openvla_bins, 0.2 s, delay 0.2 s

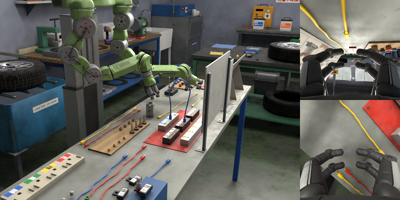R 22 -16 1944, 25 88 40, 34 31 -89, 27, tips 18 -22 131, 18 22 131, -18 22 131, -18 -21 131. L 327 -102 2249, 44 34 83, -83 -20 53, 27, tips 19 22 131, 18 -22 130, -18 -21 130, -18 22 130. Base. Camera 720, 1 -94 -34

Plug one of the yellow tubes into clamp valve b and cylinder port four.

128 128 128 128 128 128 55 128 128 128 128 128 128 128 128 128 128 128 128 136 128 130 126 125 127 56 128 128 128 128 128 128 128 128 128 128 128 128 128 128 128
